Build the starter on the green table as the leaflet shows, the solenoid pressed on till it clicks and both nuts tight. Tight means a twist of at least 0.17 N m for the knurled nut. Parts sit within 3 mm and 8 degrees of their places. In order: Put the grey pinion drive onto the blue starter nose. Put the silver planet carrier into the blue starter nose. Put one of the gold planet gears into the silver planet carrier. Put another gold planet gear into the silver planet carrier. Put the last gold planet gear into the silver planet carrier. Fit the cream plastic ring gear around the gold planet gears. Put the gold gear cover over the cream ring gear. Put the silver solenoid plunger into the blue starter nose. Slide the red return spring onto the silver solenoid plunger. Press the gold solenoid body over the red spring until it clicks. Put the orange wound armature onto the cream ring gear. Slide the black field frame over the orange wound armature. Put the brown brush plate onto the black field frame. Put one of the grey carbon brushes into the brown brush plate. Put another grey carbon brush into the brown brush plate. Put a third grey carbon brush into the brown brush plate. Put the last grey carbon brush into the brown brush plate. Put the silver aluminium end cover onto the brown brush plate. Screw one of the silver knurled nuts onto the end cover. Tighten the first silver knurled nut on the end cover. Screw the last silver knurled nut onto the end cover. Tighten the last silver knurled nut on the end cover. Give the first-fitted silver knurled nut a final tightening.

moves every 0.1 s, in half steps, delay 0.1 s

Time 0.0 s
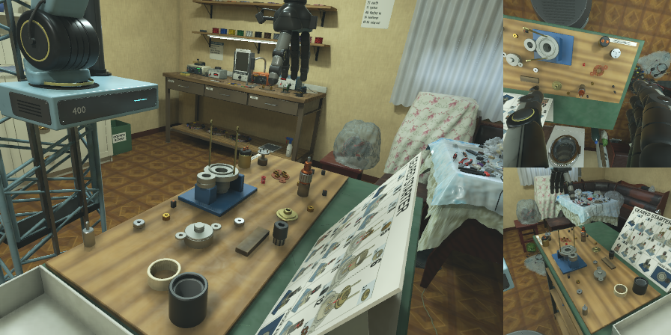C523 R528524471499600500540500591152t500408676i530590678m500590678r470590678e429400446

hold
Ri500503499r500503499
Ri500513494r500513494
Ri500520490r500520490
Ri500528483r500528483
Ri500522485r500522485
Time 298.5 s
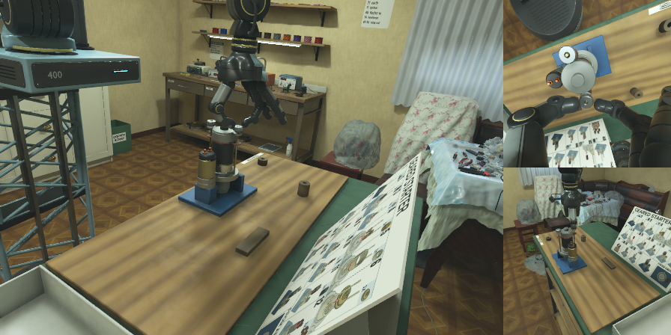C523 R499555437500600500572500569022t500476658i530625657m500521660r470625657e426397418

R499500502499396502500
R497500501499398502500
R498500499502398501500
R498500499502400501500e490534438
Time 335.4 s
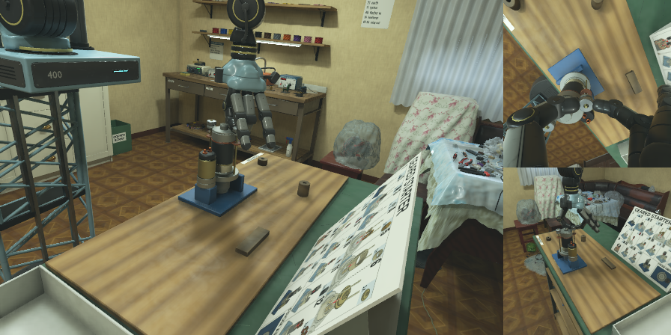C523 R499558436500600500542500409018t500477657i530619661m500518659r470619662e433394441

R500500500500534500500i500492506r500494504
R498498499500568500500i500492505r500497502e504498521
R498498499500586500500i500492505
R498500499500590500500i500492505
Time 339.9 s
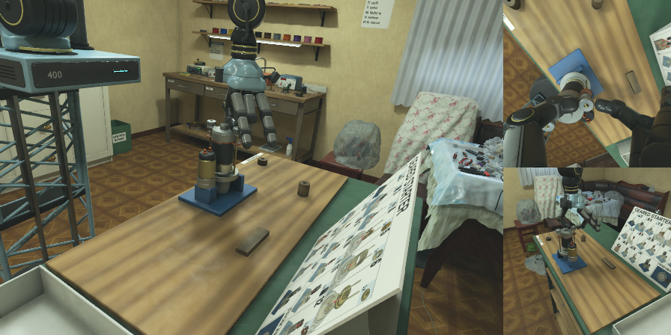C523 R499558436500600500543500409023t500475658i530624657m500522660r470624657e432394441

Rt500501499i500499501m500496498r500499501
Rt500506496i500495505m500488493r500496503
Rt500512494i500493506m500481489r500493506
Rt500513493i500493506m500480488r500493506
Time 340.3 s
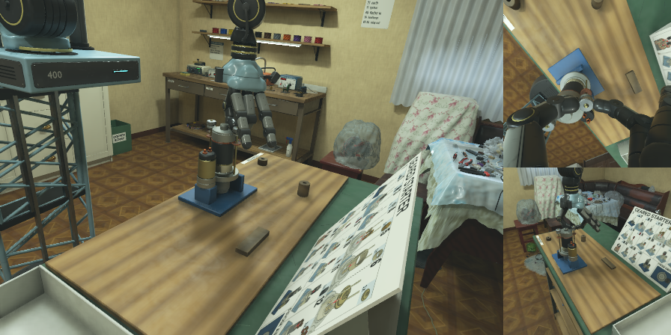C523 R499558436500600500542500409019t500476657i530623659m500519660r470622659e432394441

R500498500500506500500t500514494i500492506m500480489r500492506
R500498500500534500500i500492506r500492506
R498498499501568498500i500492506r500492506
R498498499501586498500i500492505r500492505
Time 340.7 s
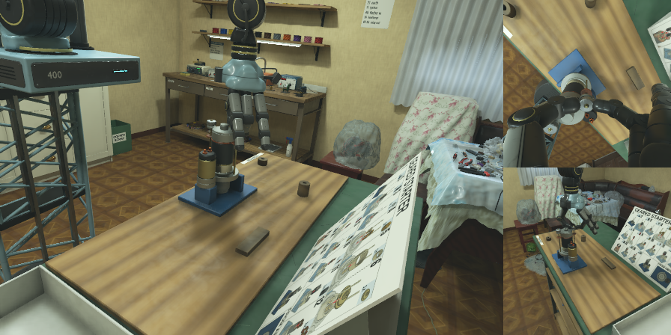C523 R499558436500600500528500404018t500477657i530613667m500518659r470613667e433394442

R498500499500590500500i500492505m500479489r500492505
R503500499500590500500
R504500500500584500500i500493504r500494503e508500530
R500500500500556500500
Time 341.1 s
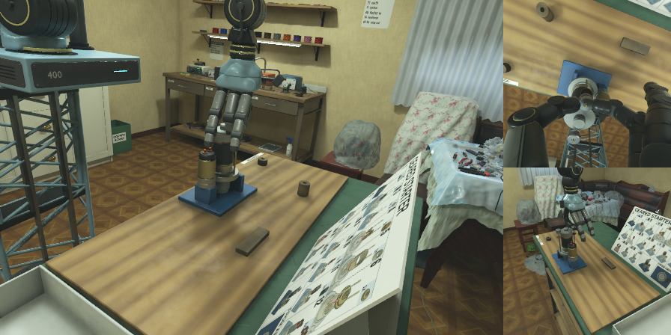C523 R498558436500600500466500406018t500477658i530604672m500518659r470605672e434393449

Rr500495502
Ri500497501r500495502
Rt500513493r500495502
R505500496500506500500i500498501r500496502
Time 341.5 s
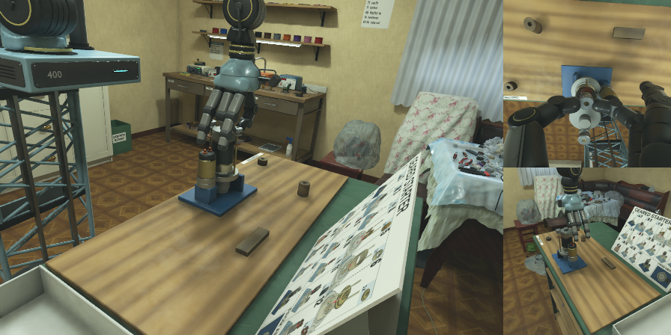C523 R497558436500600500450500413017t500477658i530599675m500517659r470598675e434393452

R504500498502544501500i500496501
R504500498502578501500
R505500496500566500500
R505500496500530500500
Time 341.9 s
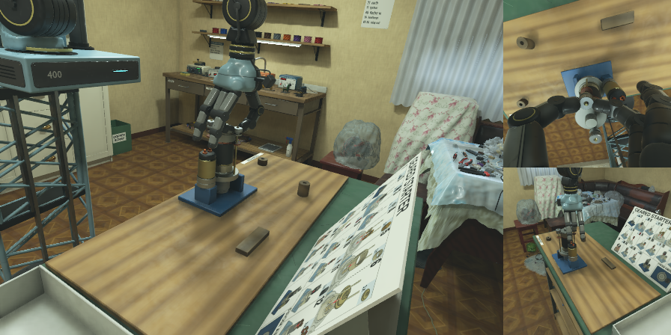C523 R498558436500600500422500438017t500477658i530594676m500518659r470595676e436393457

hold
hold
R502500497500522500500
R501500498500546500500
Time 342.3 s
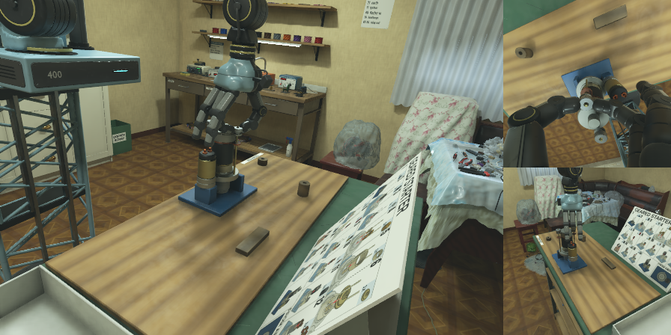C523 R498558436500600500419500441017t500477658i530594676m500518659r470595676e436393457

R501500498500556500500
R502500497500554500500
R502500492501534498500
R501500491501514498500
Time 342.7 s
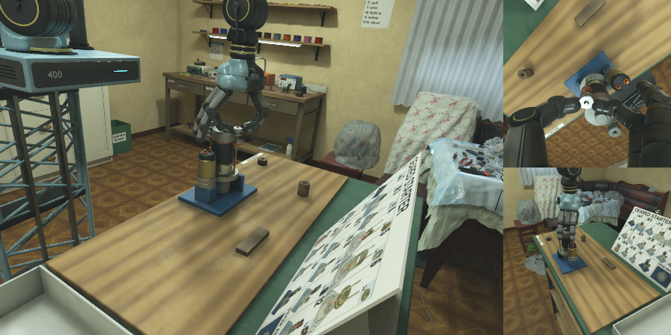C523 R498558437500600500404499474016t500478657i530594676m500517659r470595676e437394462

hold
R501500491
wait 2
Rt500507497m500490496
Rt500501500m500499500
Rt500499500m500500501
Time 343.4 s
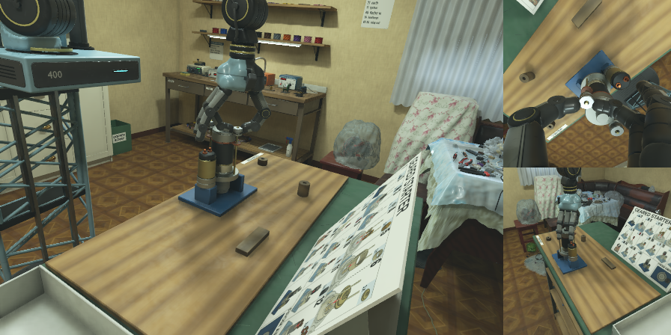C523 R498558437500600500403500476018t500477658i530594676m500518660r470595676e436394463

Rm500500499
Rt500500499m500500499
Rt500499499i500502499m500501499r500502499
Rt500497499m500503499
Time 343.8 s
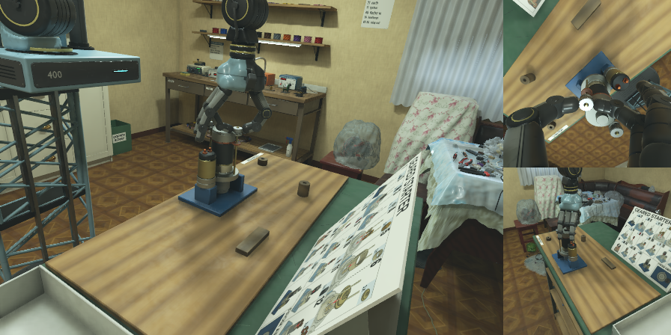C523 R498558436500600500403500477021t500475658i530594676m500520660r470595676e437394462

hold
Rm500502500
Ri500506497m500502500r500506497
R500488500t500501501i500517491m500501501r500516491
R500468500t500502501i500518490r500517490
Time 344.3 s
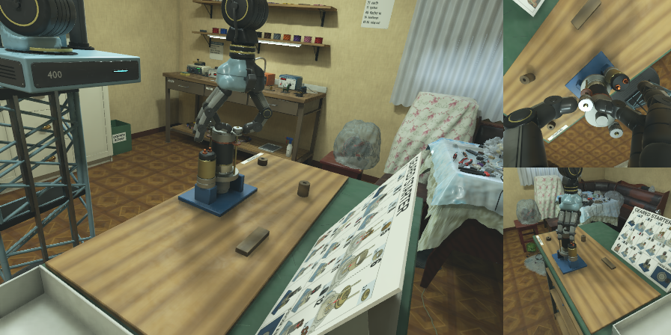C523 R498558436500600500403500476027t500473657i530597675m500522659r470597675e437394462

R496460502500488500500i500519487r500516489
R487470506499466502500t500501500i500512491r500514490
R480486509499444502500i500509493r500511492
R475496515500426500500i500505496
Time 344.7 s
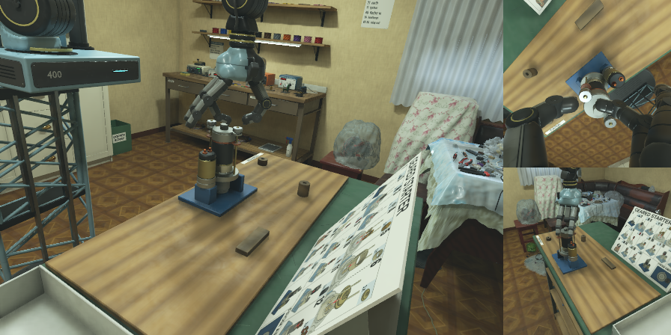C523 R497552437500600500406500466026t500474658i530618662m500523660r470617663e431391462

R471500517500418500500i500504497r500502498e475488468
R472500516500414500500
R472500516499414502500r500502498
R471500517499414502500r500504496
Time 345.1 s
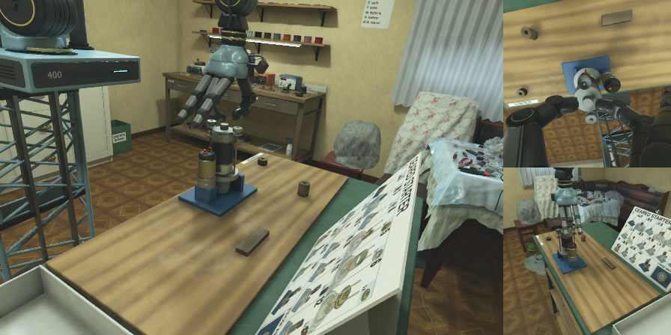C523 R492551440500600500439500421026t500474658i530625657m500523660r470622659e426388457

R471500517502416501500r500504496
R472500516502416501500
R473500514500418500500r500504496
R475500515500420500500r500503497
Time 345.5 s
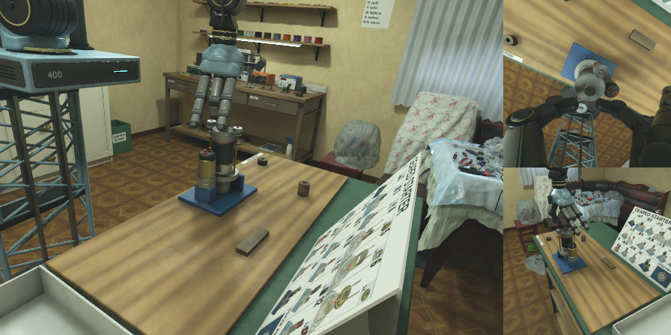C523 R485551443500600500503500400026t500474658i530625657m500523660r470622660e421386452

R478506513500436500500
R486516508502460501500
R492524505502482501500
R496528502
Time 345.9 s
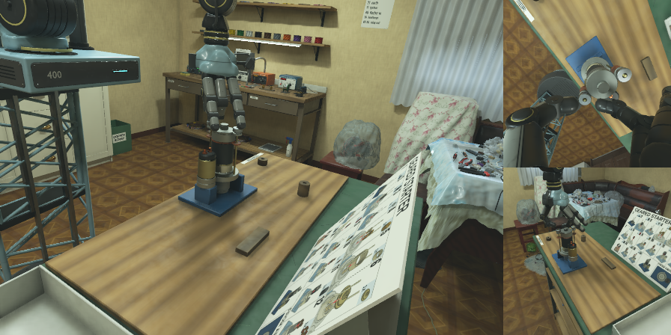C523 R481553446500600500540500409026t500474658i530625657m500523660r470621660e420385450

R498524499500500500500r500503497
R499516497
R501508498
Rr500503497
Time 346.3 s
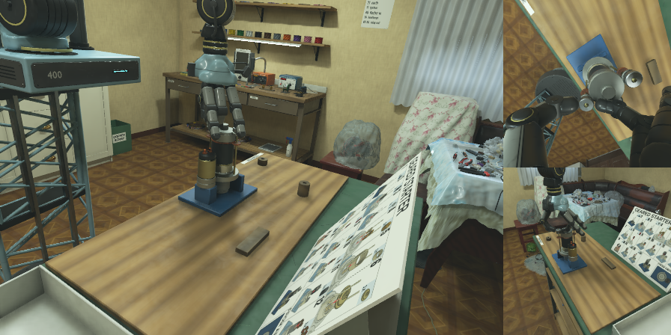C523 R481558446500600500543500410026t500474658i530625657m500523660r470620661e424387449

hold
Rr500503497
Rr500503497
Rm500497500r500506495
Rm500495500
hold
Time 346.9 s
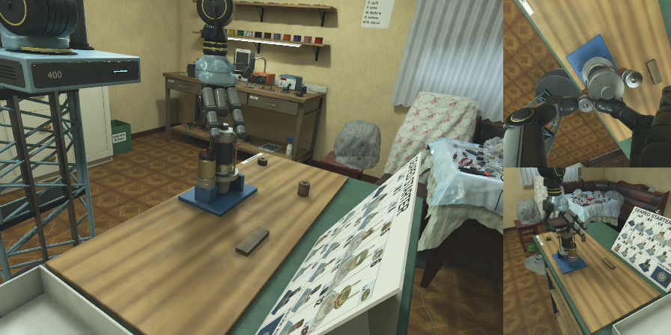C523 R481558446500600500543500410025t500474658i530625657m500522660r470620661e424388449

Rm500495500
Rt500502499i500499501m500497499
Rt500508497i500494505m500490495r500497502
Rt500513494i500493506m500483490r500493506
Rt500513494i500493506m500481489r500492506
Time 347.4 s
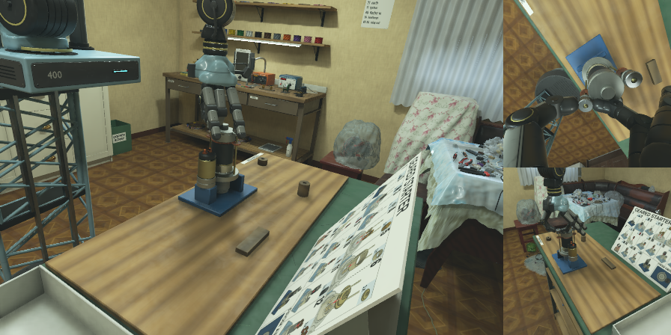C523 R481558446500600500543500410020t500475657i530623658m500518660r470624658e424388449

R500500500500522500500t500514494i500492506m500480489r500492506
R500500500500564500500t500513494i500492506r500492506
R499498502500596500500i500492506r500492505e504498533
R497498501500606500500i500492505r500492505
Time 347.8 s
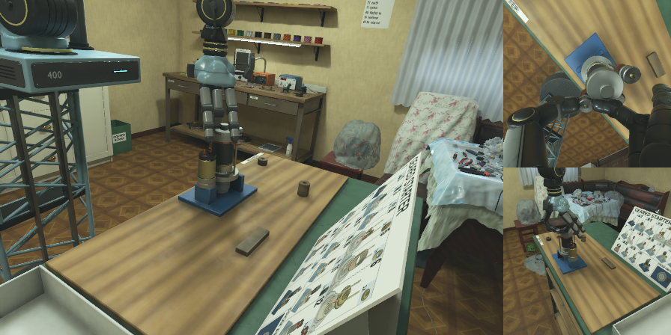C523 R481558446500600500515500401018t500477657i530613667m500518659r470613666e425388452

R497500501500608500500i500492505m500479489r500492505
R499500502500608500500i500494504r500492505
R499500502500608500500i500493504r500492505
R499500502500608500500i500495502r500493504
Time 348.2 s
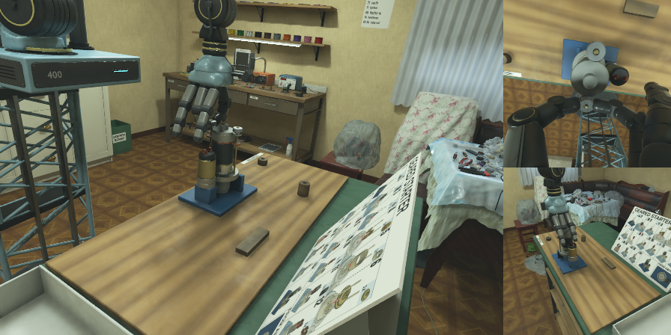C523 R481558446500600500450500413018t500477657i530605672m500518659r470604672e426388458

R499500502500608500500i500498501
R498500503500606500500i500498501
R499500502500584500500i500496502
R499500502500544500500i500497501r500499500e501502514
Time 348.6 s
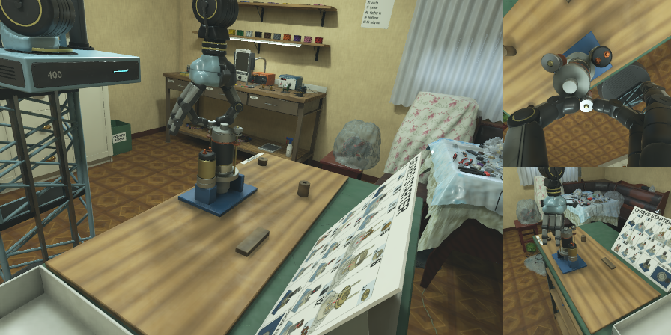C523 R480558446500600500404500472018t500477657i530601674m500518659r470598675e427388467

hold
Ri500498501r500499500
Ri500497501r500498501
hold
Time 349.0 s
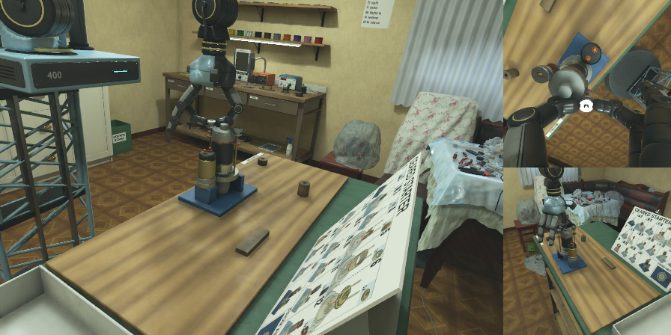C523 R480558446500600500400500491018t500477657i530597676m500518659r470596676e427388469

Rt500510496i500499500m500484492
R499498502t500503499i500501499m500494498r500501500
Rt500499500i500502499m500499500r500501499
Rm500500499
Rt500499499m500500499
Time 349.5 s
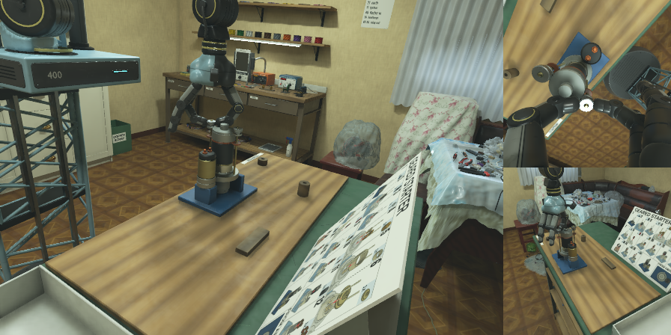C523 R480558446500600500400500491020t500476658i530595676m500519660r470596676e427388469

R500502500m500500499
R500502500500494500500t500498499m500502499
R500500500500458500500m500502500
R501500498500418500500t500498500
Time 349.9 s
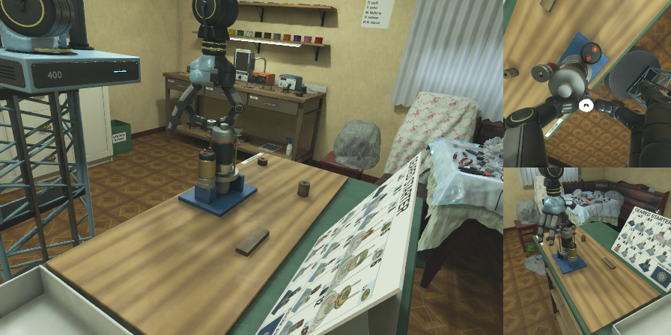C523 R480558446500600500401500487024t500474657i530596675m500521659r470596676e427388468

R499500497500396500500t500499500
R501500498500392500500t500501500i500512494m500502500r500513493
R501498498498392499500i500515492r500518490
R503498499498394499500t500501501i500516490r500520488e494498456
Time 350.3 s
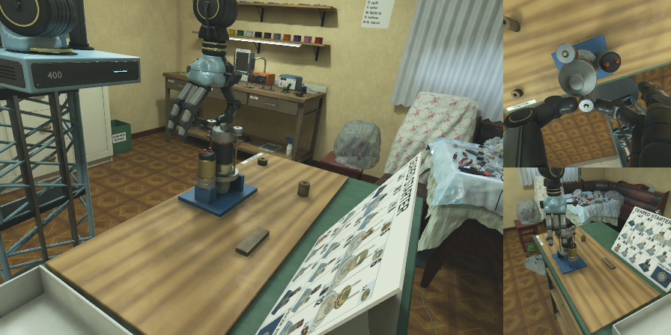C523 R480558446500600500428500431026t500473657i530598674m500522660r470598674e426388462

R501500498500394500500i500516489r500516489
R501500498500394500500i500513490r500511492
R501500498500394500500i500510492r500507494
R502498501500402500500
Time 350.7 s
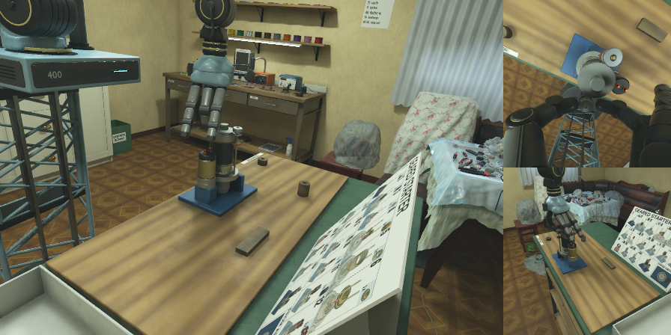C523 R481558446500600500497500400026t500474658i530619662m500524660r470621660e425387454

R502500501502436501500m500500501r500502498
Rr500504496
R500500500500498500500r500504496
hold
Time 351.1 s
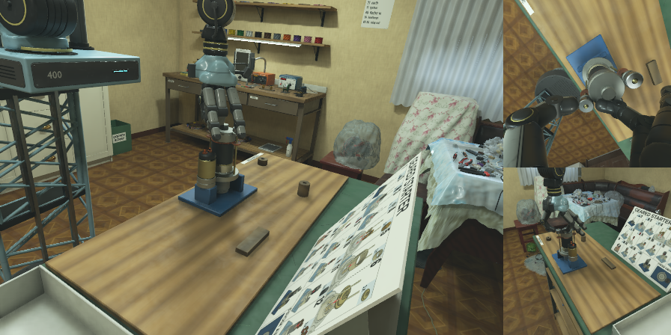C523 R481558446500600500543500410026t500474658i530624658m500524660r470621660e424388448

Rr500503498
Rt500502500i500501499m500498500r500503497
Rt500505500m500495500r500503497
Rt500501500
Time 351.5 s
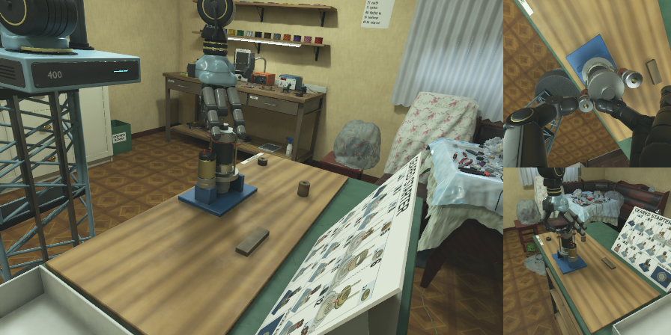C523 R481558446500600500543500409026t500474658i530624657m500523660r470623659e424388449

Rt500499500m500495500
Rt500502498i500499501m500497498
Rt500508496i500495504m500489494r500495505
Rt500513493i500493506m500483490r500493506
Rt500514493i500492506m500481489r500493506
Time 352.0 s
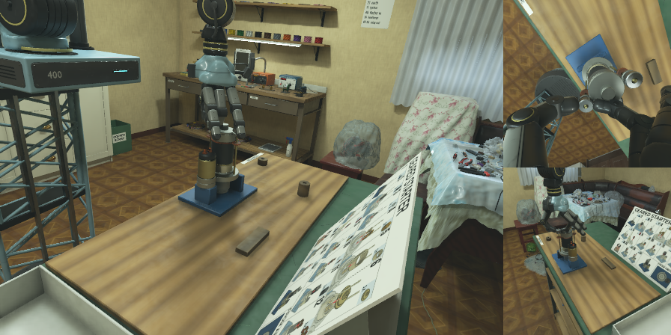C523 R481558446500600500542500409019t500476657i530622659m500518659r470622659e424388449

R500498500500506500500t500514494i500492506m500480490r500492506
R498498499500534500500i500492506r500492506
R498498499500568500500i500492505r500492506
R498500499500586500500i500492505m500480489r500492505
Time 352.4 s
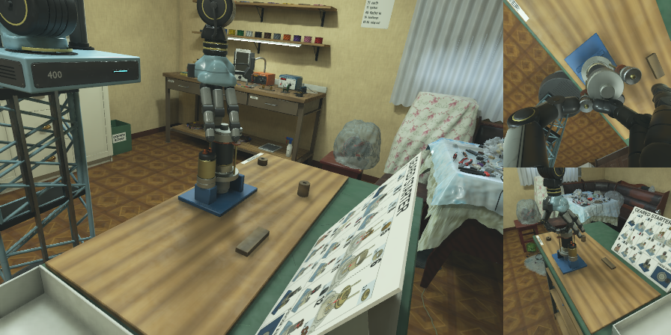C523 R481558446500600500528500404018t500477657i530613666m500518659r470613667e425388450

R498500499500590500500i500492505r500492505
R496500500500590500500i500492505r500493504
R493500500500586500500i500492504r500493504
R495500501501556498500i500492504
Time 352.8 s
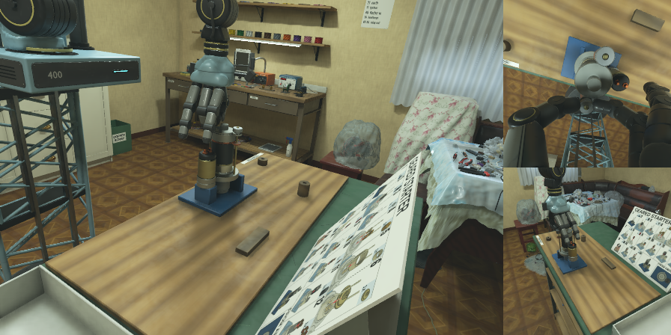C523 R481558446500600500459500409018t500477658i530602673m500518659r470603673e426388458

R497500501i500493504r500496502
R497500501500504500500e497500493
Rr500497501e499500495
hold
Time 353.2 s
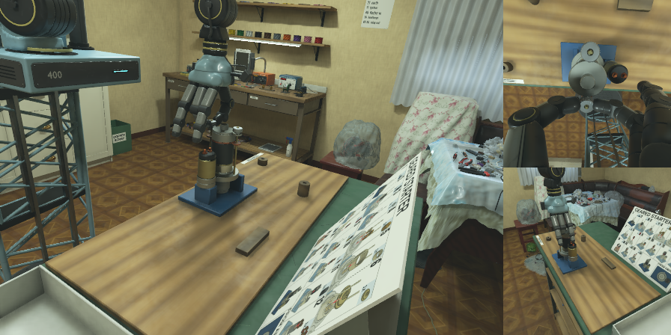C523 R481558446500600500450500413018t500478658i530596676m500518659r470599675e426388459

R497500501500504500500r500497501
R497500501500528500500
R496500502500556500500
R496500502500572500500
